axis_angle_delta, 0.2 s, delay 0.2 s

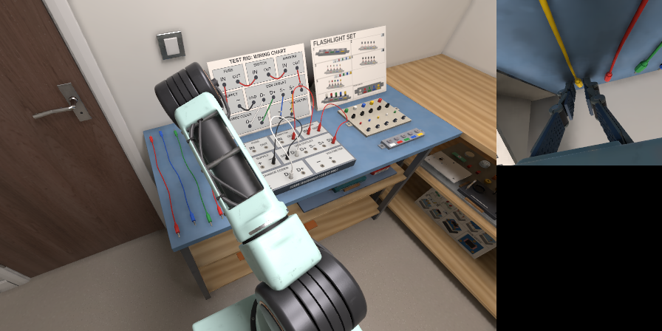R 816 -46 23, 80 1 -61, -1 100 0, 18. Base. Camera -8 103 684, 61 -27 -75, -41 -91 0

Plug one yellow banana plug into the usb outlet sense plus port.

position: 0.1 0.0 -0.3; rotation: 0.05 -0.89 -0.46 0.2
base: 0.0 0.0 0.0
